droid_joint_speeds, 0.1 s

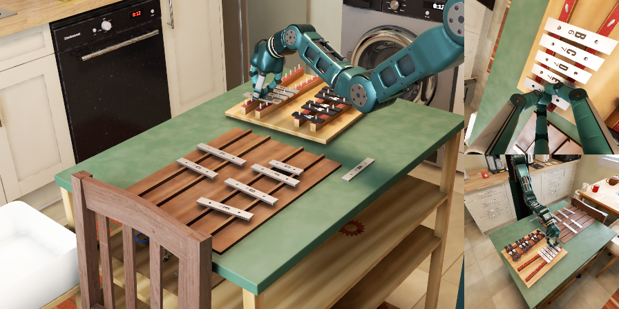R joints -8 41 69 13 -50 165, 728 122 78, 35 12 -93, -87 -33 -37, 11, tips 0 10 142, 13 7 152, -15 8 153. Torso joints 646. Base. Camera -758 879 802, 80 -36 -48, -43 -90 -5

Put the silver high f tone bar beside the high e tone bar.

[0.00, 0.00, -0.08, 0.02, 0.08, -0.03, 0.95, 0.000, 0.000, 0.000, 0.000, 0.000, 0.000, 0.000, 0.000, 0.000, 0.000, 0.000, 0.000, 0.00]
